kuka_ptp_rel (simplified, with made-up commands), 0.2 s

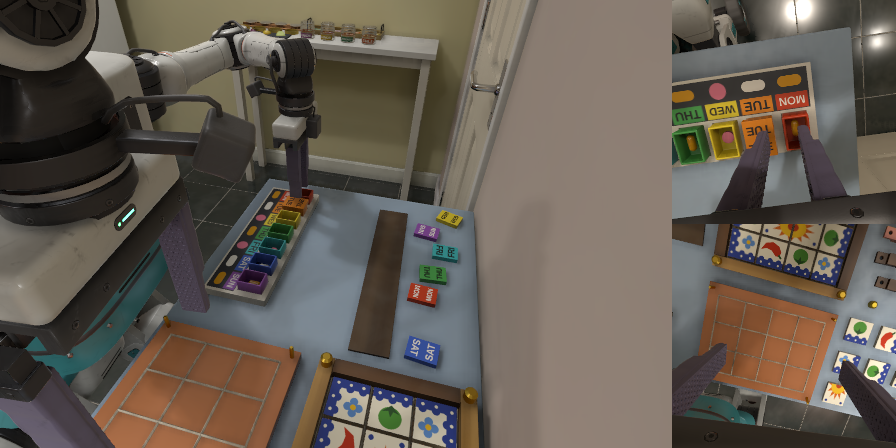R joints 122 52 -83 119 -55 108 -107, 318 -208 224, 0 0 -100, 0 -100 0, 128. L joints 87 81 -75 134 -83 99 47, 311 319 58, 0 0 -100, 11 99 0, 32. Torso joints 244. Base. Camera 474 -357 504, -9 78 -62, 99 14 3

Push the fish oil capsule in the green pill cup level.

R: PTP_REL {A1 0.11, A2 -0.12, A3 0.15, A4 -0.18, A5 0.16, A6 0.19, A7 0.05}
L: PTP_REL {A1 4.76, A2 -6.99, A3 -4.19, A4 2.50, A5 1.40, A6 -0.76, A7 9.65}
SET_torso({t1 -1.4})
